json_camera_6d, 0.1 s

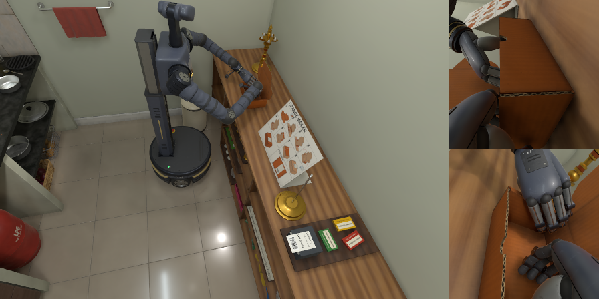R 200 -369 1751, -7 59 80, 21 -78 59, 40, tips 16 21 124, 22 75 125, 4 76 125, -13 77 122, -27 80 109. L 215 -493 1821, 69 32 64, -29 -69 66, 20, tips 10 -34 124, 20 -69 124, 4 -69 124, -13 -71 122, -28 -74 110. Base. Camera 1186, 7 -59 -80
{"right": {"position": [0.200, -0.369, 1.751], "rotation": [-0.974, -0.214, 0.069, 0.213, -0.778, 0.591], "gripper": 0.040, "thumb": [0.016, 0.021, 0.124], "index": [0.022, 0.075, 0.125], "middle": [0.004, 0.076, 0.125], "ring": [-0.013, 0.077, 0.122], "little": [-0.027, 0.080, 0.109]}, "left": {"position": [0.215, -0.493, 1.821], "rotation": [-0.659, 0.648, 0.383, -0.293, -0.690, 0.662], "gripper": 0.020, "thumb": [0.010, -0.034, 0.124], "index": [0.020, -0.069, 0.124], "middle": [0.004, -0.069, 0.124], "ring": [-0.013, -0.071, 0.122], "little": [-0.028, -0.074, 0.110]}, "base": [0.000, 0.000, 0.000]}

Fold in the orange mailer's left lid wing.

{"right": {"position": [0.200, -0.360, 1.759], "rotation": [-0.974, -0.216, 0.069, 0.214, -0.777, 0.592], "gripper": 0.043, "thumb": [0.016, 0.018, 0.124], "index": [0.021, 0.076, 0.125], "middle": [0.004, 0.077, 0.125], "ring": [-0.013, 0.077, 0.122], "little": [-0.027, 0.080, 0.109]}, "left": {"position": [0.219, -0.507, 1.805], "rotation": [-0.652, 0.650, 0.391, -0.292, -0.691, 0.661], "gripper": 0.042, "thumb": [0.013, -0.019, 0.124], "index": [0.021, -0.077, 0.126], "middle": [0.004, -0.074, 0.125], "ring": [-0.013, -0.074, 0.122], "little": [-0.027, -0.077, 0.110]}, "base": [0.000, 0.000, 0.000]}
